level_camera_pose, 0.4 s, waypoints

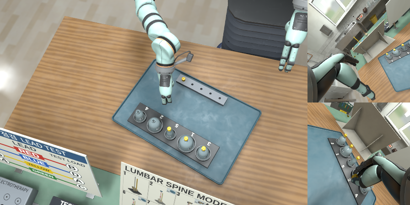R -54 986 470, 0 100 1, -18 1 -98, 6, tips 12 29 104, 20 48 105, 5 47 105. L 260 688 442, 0 100 0, 27 0 96, 81, tips 13 10 103, 18 -89 104, 3 -90 105. Camera 1103, -10 90 42, 99 11 0
R486746368500600501482501402006t500500500i500500500m500500500 L565672361500600500527500596081t500500500i500500500m500500500

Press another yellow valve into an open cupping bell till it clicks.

R473747353499600500482500402000t501513496i499493497m500494498
